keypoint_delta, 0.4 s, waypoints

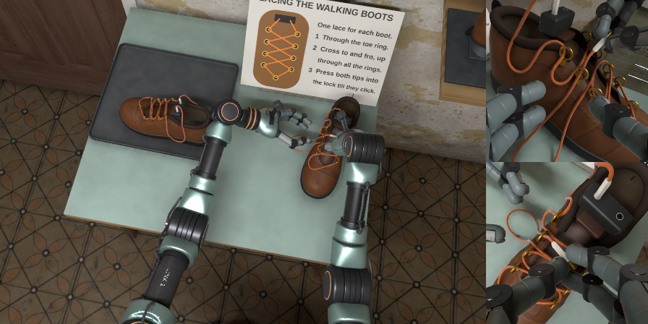R 265 1235 546, -5 88 47, 93 -13 35, 0, tips 0 -7 145, 12 7 147, -12 2 145. L 183 1272 586, 93 37 -6, 3 -22 -97, 36, tips 0 27 145, 12 -26 147, -12 -26 147. Base. Camera 2144, 1 93 36, 100 -1 0

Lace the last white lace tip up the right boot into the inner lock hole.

R503497498t500507497i500492497m500497499 L500500500500501504500499496t500500500i500500500m500500500 B500500500
